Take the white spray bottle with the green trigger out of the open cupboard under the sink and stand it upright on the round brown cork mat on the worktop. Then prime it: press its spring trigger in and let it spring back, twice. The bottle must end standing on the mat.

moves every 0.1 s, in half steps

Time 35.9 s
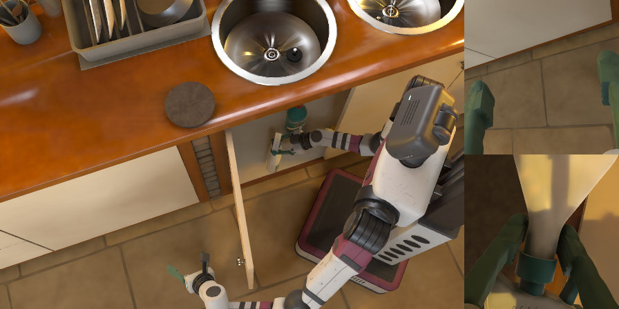C570 R523948417414551503496500400028e609877394 L445893301450566557587532539100e531849265

R588534452500500500500
R586530456
R583524458499500498500
R574520464
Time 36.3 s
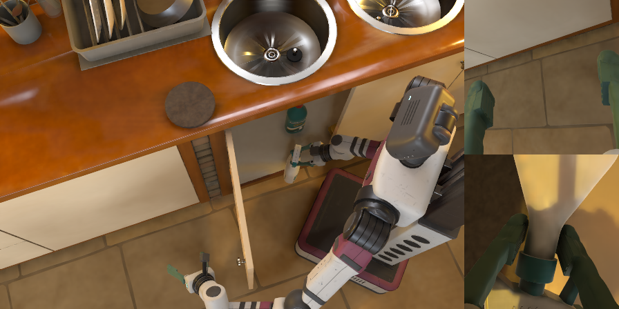C570 R542954408415552504496501400028e622877388 L445893301450566557587532539100e531849265

R563516469499502498500
R547510477499502498500
R535506483
R519502492
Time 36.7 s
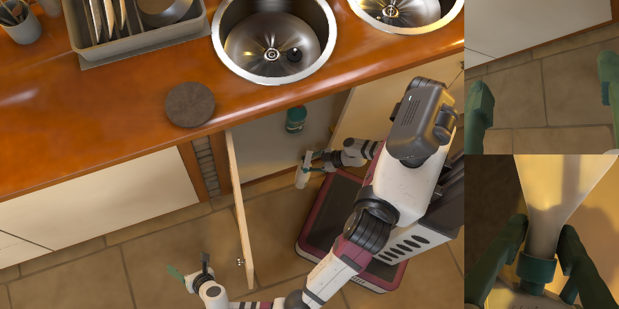C570 R551957403415553505494500400028e629876385 L445893301450566557586532539100e531849265

hold
R502498499
hold
hold
R500494500 L500496500
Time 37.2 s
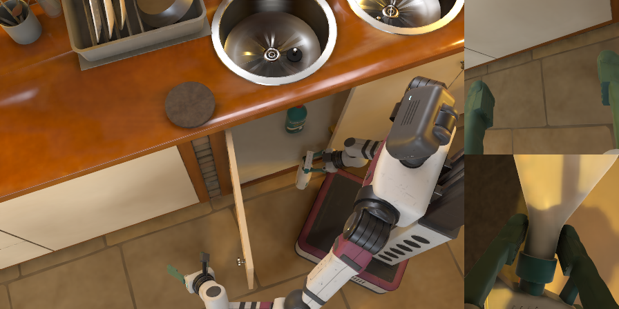C570 R552957403415553505495500400028e630876385 L445893301450566557586532539100e531849265

R500486500e501488494 L500488500e500490500
R502478499e501480497 L502480499e500480500
R502472499e500472500 L502474499e501474502
R503468501e500466500 L500468500e499468503
